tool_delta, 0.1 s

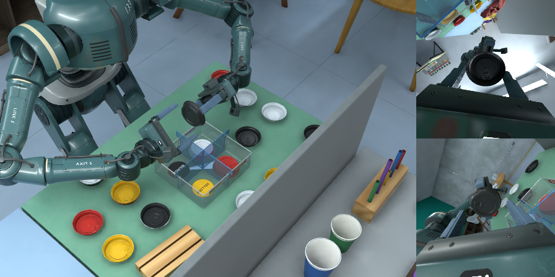R -38 1085 1019, 65 0 76, 53 71 -46, 92. L -4 1084 1061, -65 0 -76, 54 -71 -45, 82. Base. Camera 2072, 2 75 66, 100 -3 0

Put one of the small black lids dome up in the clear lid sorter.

R500500501500500500500 L500500500500500500497 B500500500
